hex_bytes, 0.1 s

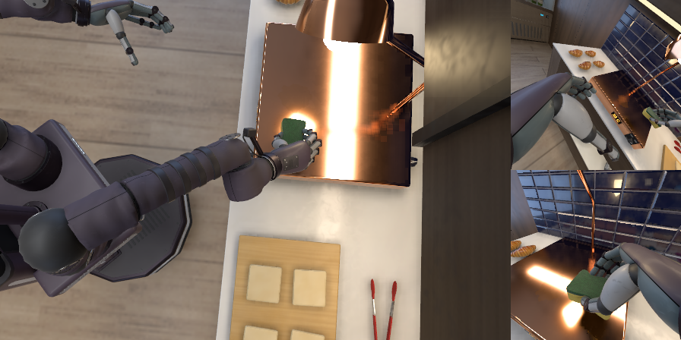R 106 908 239, 11 81 58, 99 -16 2, 46, tips 16 10 140, 21 71 141, 4 71 141, -12 67 136, -28 68 121. L -255 824 452, 69 44 -57, -54 -21 -82, 114, tips 15 24 137, 21 -109 141, 4 -109 141, -13 -110 136, -28 -111 118. Camera 1083, 0 99 16, 100 0 0

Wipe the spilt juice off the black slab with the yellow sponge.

7FE8047DE800800800B9F800800800800800800800800800800800800800800800800800800800800800000800800800800800800800800800800800800800800800
